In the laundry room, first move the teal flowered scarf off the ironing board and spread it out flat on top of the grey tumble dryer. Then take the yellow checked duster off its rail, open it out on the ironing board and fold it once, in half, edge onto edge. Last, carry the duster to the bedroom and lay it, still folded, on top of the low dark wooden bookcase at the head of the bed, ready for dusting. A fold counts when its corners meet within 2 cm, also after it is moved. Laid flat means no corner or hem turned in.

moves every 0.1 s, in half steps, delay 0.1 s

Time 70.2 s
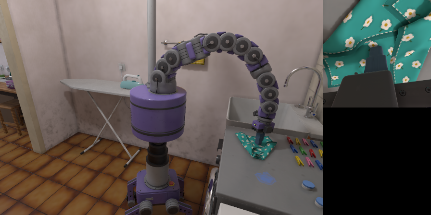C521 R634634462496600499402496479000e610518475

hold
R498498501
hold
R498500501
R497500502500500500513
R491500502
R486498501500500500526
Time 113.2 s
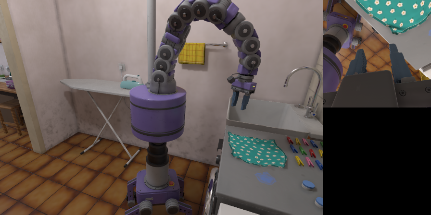C521 R598581458494600500561504421042e561472463

R505546474500462500500
R507544475502462499493
R507544475500464497500
R508546474500464497493
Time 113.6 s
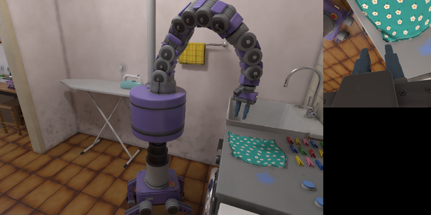C521 R599592453495600500581504441028e565481457

R508544474500462497500
R508544474500462497493
R505546476502462499500
R505546476502462499495
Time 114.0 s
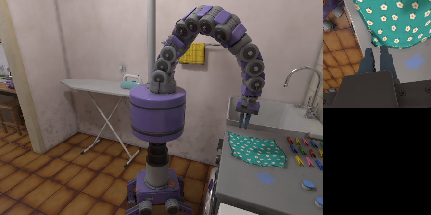C521 R602604446496600500595504469014e568493451

R507544475500462497500
R507544475500464497493
R505544479499466498500
R505542484499468498500
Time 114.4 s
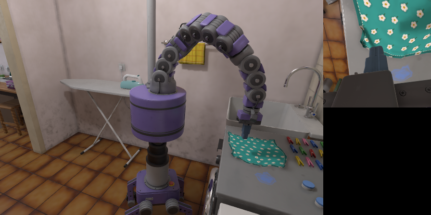C521 R603613441497600501600503493000e570500448

R505548489500478497500
R502554493
R499558496
R498556501
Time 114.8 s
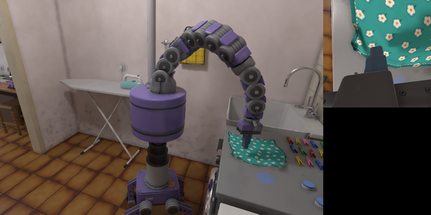C521 R605625438498600501600502506000e574510447

R498548504
R500532503
R497514502
hold
